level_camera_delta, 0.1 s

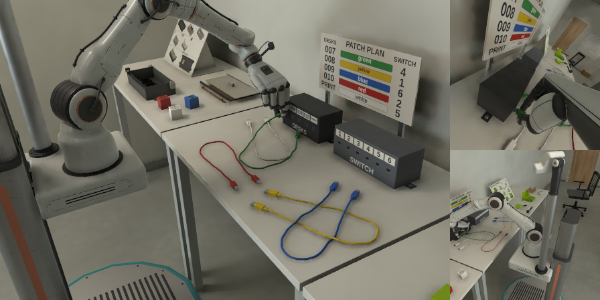R 160 600 1408, 14 99 2, 53 -5 -85, 1, tips 21 50 177, 23 79 178, 10 64 89, -14 61 79, -31 59 72. Base. Camera 663, -3 47 88, 100 7 0

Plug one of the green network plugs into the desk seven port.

R503500499510500505499t510530490i506472488m500500500r500500500l501500501
